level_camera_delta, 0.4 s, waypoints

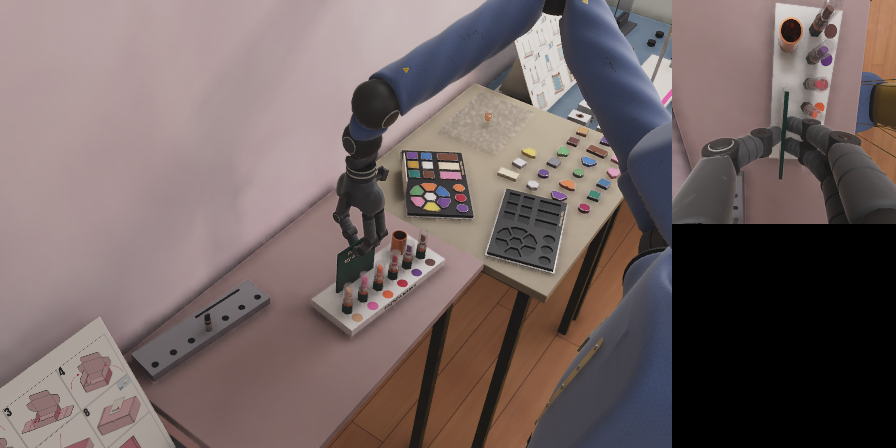R 94 1076 1157, 3 100 -4, 72 -5 -70, 0, tips 0 -12 175, 15 9 178, -15 9 177. Camera 1211, 3 66 75, 100 -4 0

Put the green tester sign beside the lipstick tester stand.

R500500500500501500506t500497500i500504500m500504500
